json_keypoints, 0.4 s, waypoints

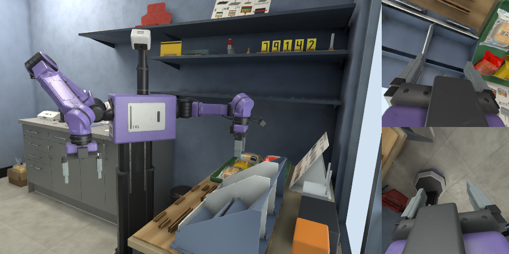R 432 -327 1031, 0 0 -100, 0 -100 0, 94. L 515 300 1080, 1 0 -100, -67 74 0, 94. Base. Camera 1298 -370 1359, -87 47 -17, 47 88 3
{"right": {"points": [431.7, -327.7, 1150.6, 431.7, -270.3, 1030.8, 432.1, -384.3, 1030.4]}, "left": {"points": [513.8, 299.4, 1200.4, 476.9, 342.3, 1080.2, 553.1, 257.5, 1080.6]}, "base": [0.0, 0.0, 0.000]}

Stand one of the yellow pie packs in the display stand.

{"right": {"points": [431.7, -328.1, 1150.5, 431.9, -270.8, 1030.7, 432.2, -384.8, 1030.3]}, "left": {"points": [465.2, 458.6, 1216.4, 418.3, 490.8, 1096.4, 513.3, 427.8, 1096.5]}, "base": [0.2, 0.0, 0.000]}
